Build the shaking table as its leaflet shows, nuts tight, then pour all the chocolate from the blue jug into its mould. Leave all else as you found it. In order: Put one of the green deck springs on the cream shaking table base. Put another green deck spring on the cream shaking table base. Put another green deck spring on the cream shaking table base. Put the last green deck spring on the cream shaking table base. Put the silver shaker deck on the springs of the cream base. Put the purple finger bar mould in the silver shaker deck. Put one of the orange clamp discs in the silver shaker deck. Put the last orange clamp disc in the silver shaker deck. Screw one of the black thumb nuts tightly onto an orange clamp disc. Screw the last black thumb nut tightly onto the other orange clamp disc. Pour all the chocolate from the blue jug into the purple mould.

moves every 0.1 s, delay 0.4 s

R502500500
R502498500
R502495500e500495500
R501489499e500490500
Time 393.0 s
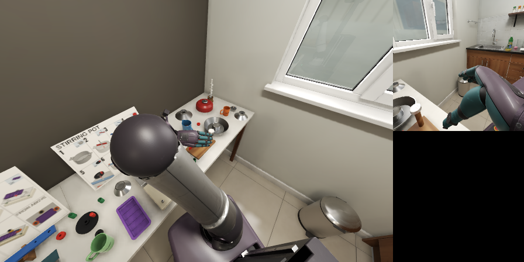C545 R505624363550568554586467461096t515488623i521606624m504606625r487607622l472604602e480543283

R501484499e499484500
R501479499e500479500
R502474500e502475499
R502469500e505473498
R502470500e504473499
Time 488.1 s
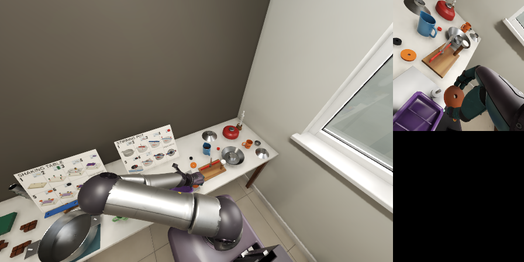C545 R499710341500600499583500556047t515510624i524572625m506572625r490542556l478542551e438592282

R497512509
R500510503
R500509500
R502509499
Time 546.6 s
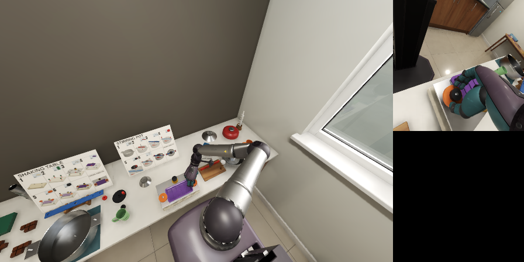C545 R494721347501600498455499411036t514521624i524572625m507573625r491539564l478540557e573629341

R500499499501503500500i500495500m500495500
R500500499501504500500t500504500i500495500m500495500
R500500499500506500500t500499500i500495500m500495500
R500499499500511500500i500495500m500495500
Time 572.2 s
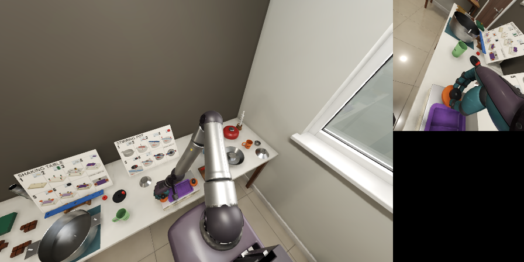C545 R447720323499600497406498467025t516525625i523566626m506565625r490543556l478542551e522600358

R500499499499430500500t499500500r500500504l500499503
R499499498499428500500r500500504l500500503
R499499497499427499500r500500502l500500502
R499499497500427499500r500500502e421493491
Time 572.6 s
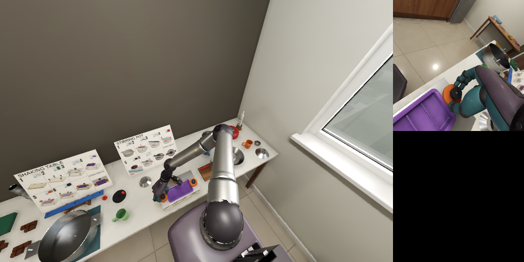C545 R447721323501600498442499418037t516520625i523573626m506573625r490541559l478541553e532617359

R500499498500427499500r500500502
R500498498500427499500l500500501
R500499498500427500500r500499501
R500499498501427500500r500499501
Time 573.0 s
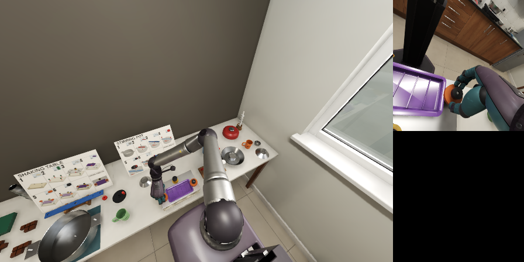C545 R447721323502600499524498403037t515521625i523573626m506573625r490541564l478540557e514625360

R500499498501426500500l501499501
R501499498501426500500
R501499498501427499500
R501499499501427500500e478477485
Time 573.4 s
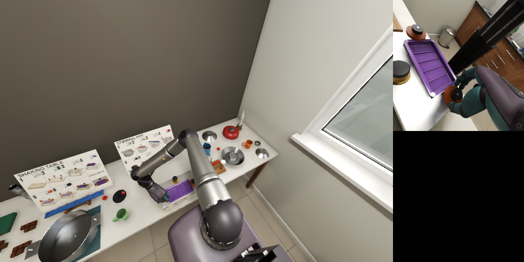C545 R448721323502600501590499456037t515521625i523573626m506573625r490541566l478540559e491621355

R501499499500427500500
R502499499500427500500
R502498498500427500500
R502499498501427500500e500470495
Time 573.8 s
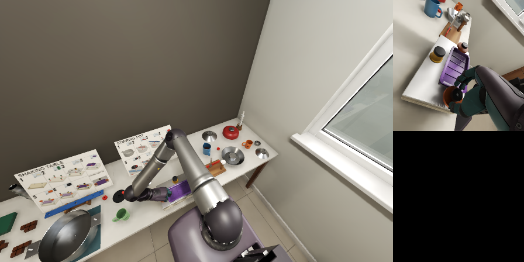C545 R447721324500600503586498550037t515521625i523573626m506573625r490540566l479539559e476612347

R502499498500427500500
R502499498500427500500
R503499498500428500500e526473507
R503499498500428500500e541477515
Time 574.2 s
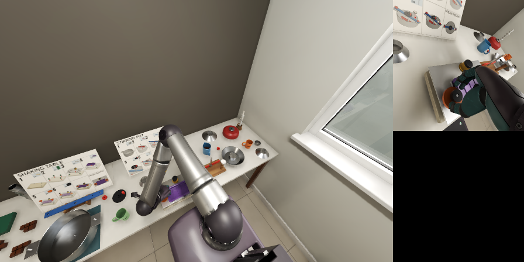C545 R447720324498600502527498596037t515521625i523573626m506573625r490540566l479539559e473604345

R503499498499428501500
R503499499499430501500
R504499500500435500500
R506500501501453500500
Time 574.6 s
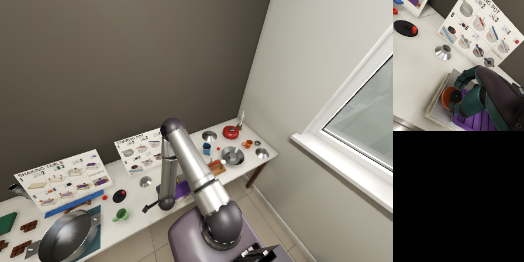C545 R447720324497600501443498582037t515521625i523573626m506573625r490540566l479539559e477595344

R506500502500474500500
hold
hold
hold
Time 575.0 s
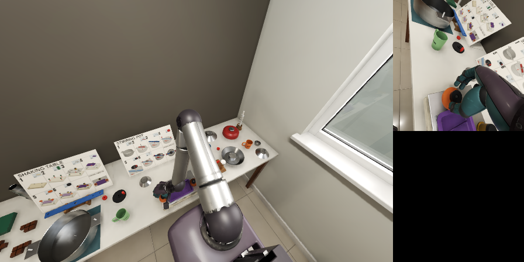C545 R446720323497600498401498515037t515521625i523573626m506573625r490540566l479539559e493588349

R500500500500501500500t500505499i500495499m500497500
R501500500t500507499i500494499m500495500
R501500500500503500500i500494500
R501499499500504500500t500504500i500496500m500495500
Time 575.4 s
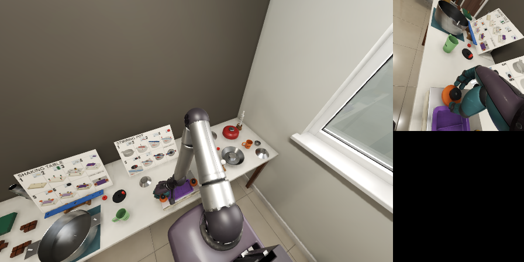C545 R447720323498600498400498501037t515521625i523573626m506573625r490540566l479539559e501589352

R501499499500507500500t500498500i500496500m500495500
R500499499500512500500i500495500m500495500
R500500499500529500500i500501500m500495500e472502492
R500500499500548500500i500501500m500495500
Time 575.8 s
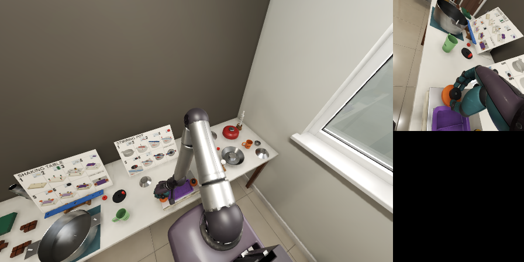C545 R447720323498600498400498504026t515526624i523567625m506568625r490540566l479539559e500589352

R502500499500562499500i500499500m500499500
R503500499501568499500t501507499i500495499m500498499r500500499e453520487
R504500499501570498500t502514498i499493499m500496498r500500497l500500498
R504500499501570498500t502517496i499493498m500494497l501500497e468528492
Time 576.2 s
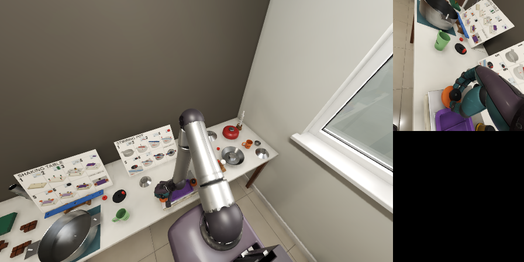C545 R447720323497600497403498525026t515523624i524565625m506563626r490540566l479539559e496588350

R503500499501570498500r500500497e476531495
R502500498501571499500i499493498m499492497r500500497l501501497
R502500498500571499500r500500497
R501500498500571499500i499493498r500500497l500500498
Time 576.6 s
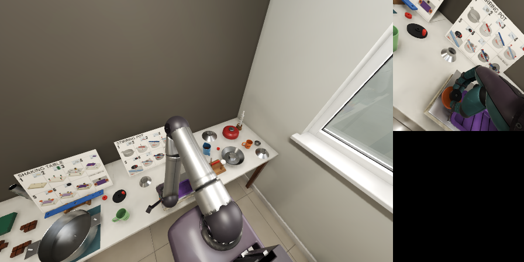C545 R447720324496600500451498587023t514525624i523562625m506562625r490540565l479539558e481594346

R501500498500571499500r500500497l500500498e503529507
R500500498500571500500
R500500499499571500500m500493497r500501497l500501498
R500500499499571500500e522526514
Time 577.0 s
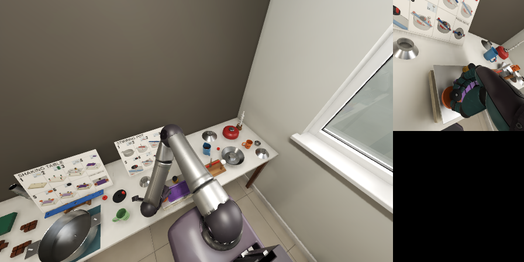C545 R448721324498600503532498595022t514525624i523562625m506561625r490540561l479540555e474605345

R500500499499571500500
R499500500500571500500r499501499l500501499
R499500501500571500500e542521518
R500500501500571501500
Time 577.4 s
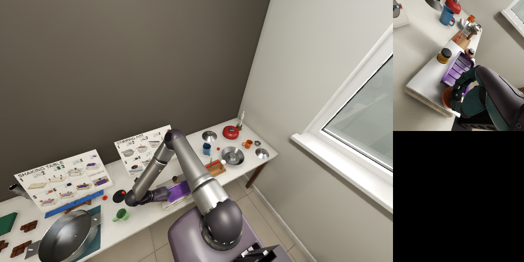C545 R448721323501600503596498529021t514526624i524562625m506562625r490541558l479540552e478616349

R500500501500571501500t502514497i499492498r500502499
R500500502500571501500
R500500502500571500500
R501500502500571501500
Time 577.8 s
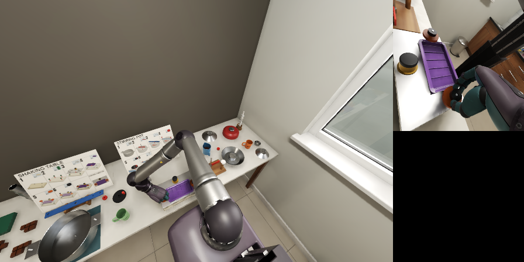C545 R448721323503600501590498457021t514526624i524562625m506562625r490541557l478541552e487622353

R501500502500571501500
R502500502500571501500
R502500502500571501500
R502500502500570501500
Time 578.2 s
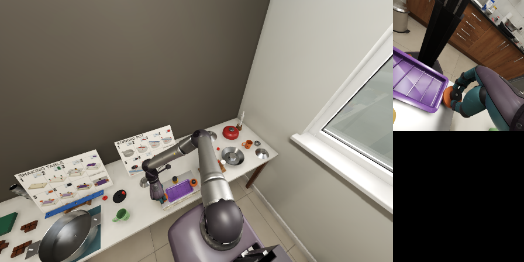C545 R447721323503600499528498404021t513526624i524562625m506562625r490543556l478541551e506626359

R502500501500566501500
R503500500500560500500t504513497
R503500500500550501500
R503499501501532501500
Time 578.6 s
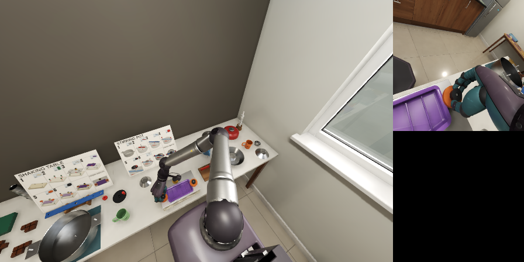C545 R447722323501600497438499421021t513526624i524562625m506562625r490543556l478541551e532620359

R502499502501516501500
hold
hold
hold
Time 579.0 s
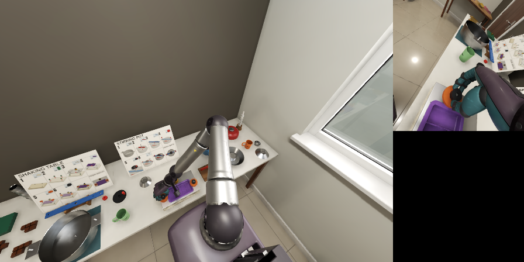C545 R447721323499600497404498471021t513526624i524562625m506562625r490543556l478541551e519598357

R502500500501498500500t502509498i499494498m500495498
R502500500501494500500t500502500i500498500m500499500
R502500500500480500500t500498500i500501500m500502500e546535507
R502500500500465500500t500496500i500504500m500504500
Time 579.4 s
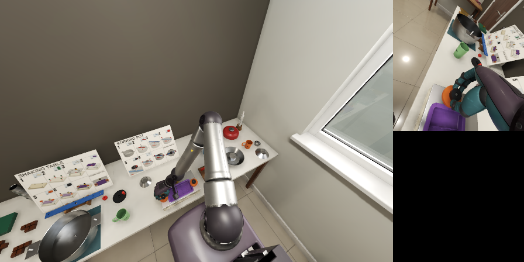C545 R447721323499600497403498476021t514526624i524562626m506562625r490543556l478541551e516596357

R502499501500454501500t500494500i500509500m500509500r500500501l500500501e555571505
R502498502500444501500t500494500i500510499m500510500r500497503
R501498502500436501500t500498500i499506500m500508500r500498506l501498505
R500499500500430500500m500503500r500499504l500499504
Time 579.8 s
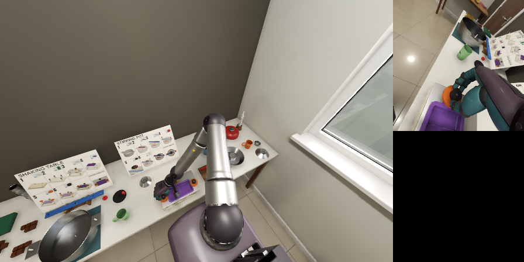C545 R447721323500600497407499463025t514524624i524564626m506564625r490543556l478541551e521599358

R499499499500428500500t501502500r500500503
R499499498500428499500m500499500r500500502l500500502
R500499498500429499500r500500502
R500499499500429499500r500500502l500500502
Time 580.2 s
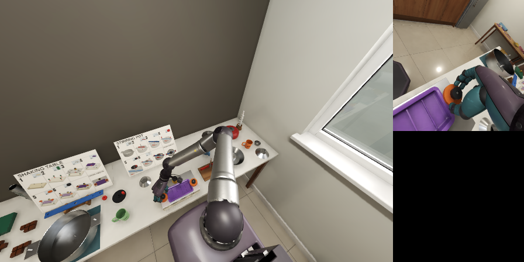C545 R447721324500600498451499413040t514519624i524574625m506574625r490541560l479540554e532621359

R500499499500428499500r500500502l500500502
R500499499501428499500r500500502
R500499498501428499500r500500502
R501499498501428499500l501499501
